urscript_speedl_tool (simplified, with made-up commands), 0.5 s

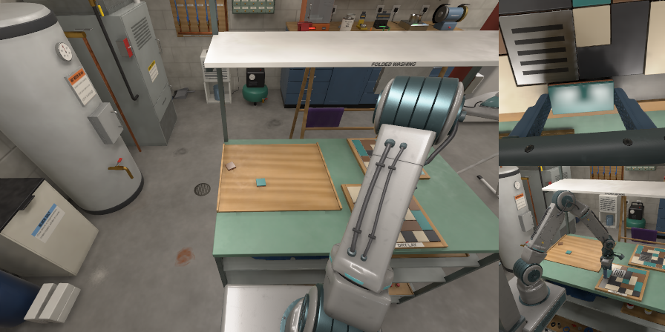R 426 678 430, 0 100 0, 3 0 -100, 78. Base. Camera 717, 0 72 69, 100 0 0

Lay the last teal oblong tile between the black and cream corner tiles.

speedl(in_tool([0.001, -0.004, 0.013, 0.00, 0.00, 0.00]), a=5)
rq_move(97)
set_base([0.000, 0.000, 0.000])
